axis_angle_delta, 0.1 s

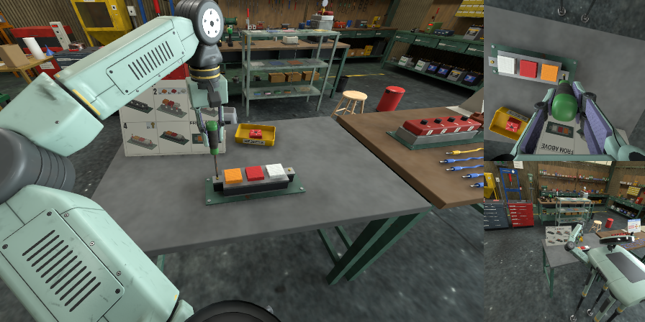R 677 20 224, 0 0 -100, -23 97 0, 29. Base. Head -7 40. Camera 240 -10 496, 76 -9 -64, -11 -99 0

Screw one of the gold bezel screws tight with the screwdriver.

position: 0.1 -0.1 0.0; rotation: 0.00 0.00 1.00 30.5; gripper: 2.6
